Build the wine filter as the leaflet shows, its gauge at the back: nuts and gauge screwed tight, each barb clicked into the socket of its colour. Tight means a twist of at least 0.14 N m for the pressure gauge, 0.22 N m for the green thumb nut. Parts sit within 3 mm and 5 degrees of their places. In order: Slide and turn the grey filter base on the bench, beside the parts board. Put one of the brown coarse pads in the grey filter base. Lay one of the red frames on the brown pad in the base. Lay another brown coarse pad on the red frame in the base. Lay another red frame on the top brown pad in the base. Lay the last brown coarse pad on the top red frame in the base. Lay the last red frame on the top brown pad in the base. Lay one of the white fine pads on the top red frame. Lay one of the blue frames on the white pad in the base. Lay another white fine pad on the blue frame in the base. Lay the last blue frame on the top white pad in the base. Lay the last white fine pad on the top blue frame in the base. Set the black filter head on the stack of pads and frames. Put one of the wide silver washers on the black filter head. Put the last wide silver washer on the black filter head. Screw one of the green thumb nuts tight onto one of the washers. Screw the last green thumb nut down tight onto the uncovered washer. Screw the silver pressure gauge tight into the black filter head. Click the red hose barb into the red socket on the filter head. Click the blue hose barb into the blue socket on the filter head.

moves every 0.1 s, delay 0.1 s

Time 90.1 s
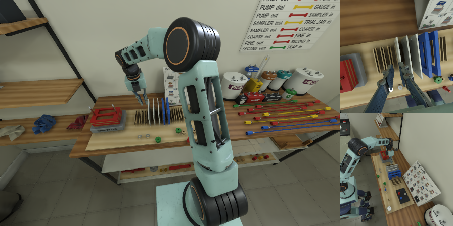C546 R463610387505600505599494516017e515516320

R506501503496503503500
hold
hold
hold
R500504501
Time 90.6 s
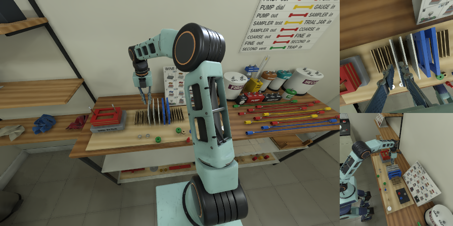C546 R466611388501600500599499512017e517517322

R500509501
R500515500500501500500
R500519499
R500521499
R500521500
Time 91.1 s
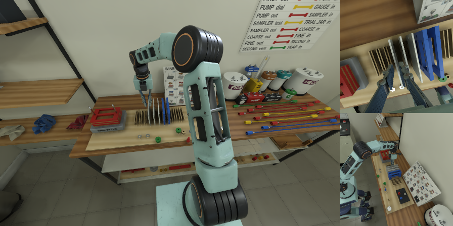C546 R466618388501600500599499511017e516519324

R500516500
R500511500
hold
hold
R501500500500500500483
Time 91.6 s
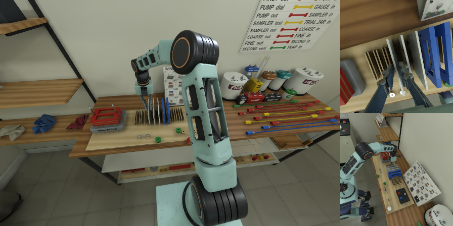C546 R465624388501600500599499511017e516520325

hold
hold
hold
hold
hold
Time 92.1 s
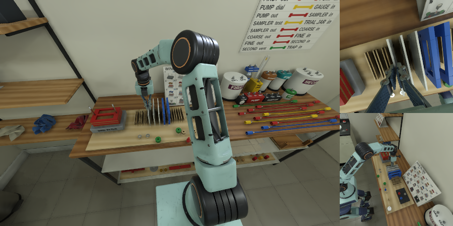C546 R466624388501600500599499511004e516520325

hold
hold
R500492500
R499483500
R497472499502498499500e502492492
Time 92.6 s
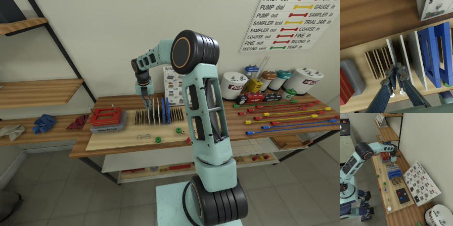C546 R466622388501600500599499511004e516519324

R493465497504496497500
R485468494509492493500
R477475491514488489500
R470482488518484485500
R467487486520482484500
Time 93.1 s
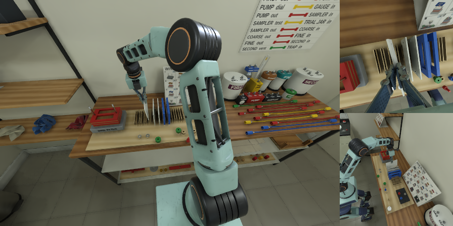C546 R458607386512598517596484524004e509513313

R466491486521481483500
R466492486521481483500
R466493486521481484500
R465494486522480484500
R465495486522480484500
